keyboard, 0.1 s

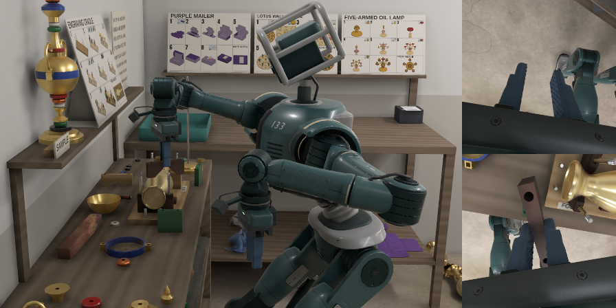R -183 467 1687, 0 100 1, -39 -1 92, 15. L 55 558 1234, 1 100 0, -24 0 97, 30. Base. Camera 1420, 0 25 97, 100 -1 0

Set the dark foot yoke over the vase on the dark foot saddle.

R> a7 r1 w6 e4 x15
